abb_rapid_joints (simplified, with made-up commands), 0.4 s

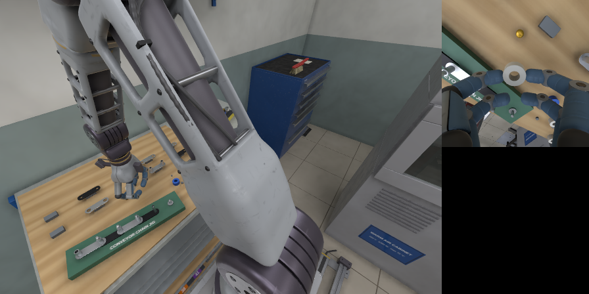R joints -5 30 122 -1 28 59, 714 39 86, 0 -1 -100, 60 -80 1, 25, tips 18 -21 131, 18 20 131, -18 15 130, -18 -16 130. Torso joints 464. Base. Camera 242 127 604, 51 -57 -65, -74 -67 0
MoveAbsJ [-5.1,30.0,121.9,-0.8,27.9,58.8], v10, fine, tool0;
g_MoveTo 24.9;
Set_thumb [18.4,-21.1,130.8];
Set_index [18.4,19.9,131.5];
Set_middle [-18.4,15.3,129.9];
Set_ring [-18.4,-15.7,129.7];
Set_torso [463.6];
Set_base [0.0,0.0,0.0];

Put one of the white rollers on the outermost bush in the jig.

MoveAbsJ [-15.7,29.6,122.7,-0.3,27.7,50.9], v300, fine, tool0;
g_MoveTo 10.3;
Set_thumb [18.4,-19.9,130.7];
Set_index [18.4,17.3,130.4];
Set_middle [-18.4,15.9,130.1];
Set_ring [-18.4,-16.9,129.8];
